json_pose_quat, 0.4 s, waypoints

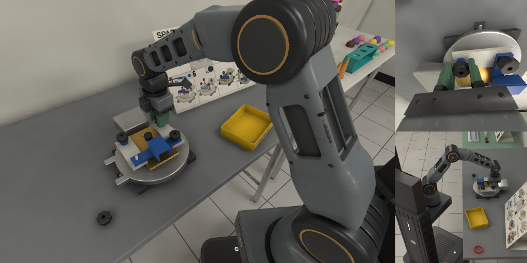R 379 -379 98, 0 0 -100, -61 79 0, 30. Base. Camera 311 108 529, -8 -70 -71, -100 9 2
{"arm": {"position": [0.379, -0.379, 0.098], "rotation": [0.001, -0.323, 0.946, 0.001], "gripper": 0.030}, "base": [0.000, 0.000, 0.000]}

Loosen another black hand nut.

{"arm": {"position": [0.379, -0.379, 0.100], "rotation": [0.000, -0.563, 0.826, -0.005], "gripper": 0.000}}
